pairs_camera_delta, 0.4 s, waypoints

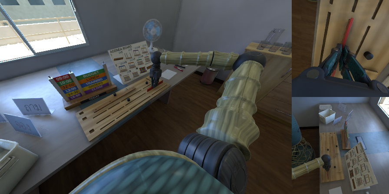R 76 -106 836, 0 72 69, -68 -50 53, 5. Camera 546, 0 -72 -69

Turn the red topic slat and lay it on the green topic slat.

position x=+1 y=-7 z=-8 grip=-5
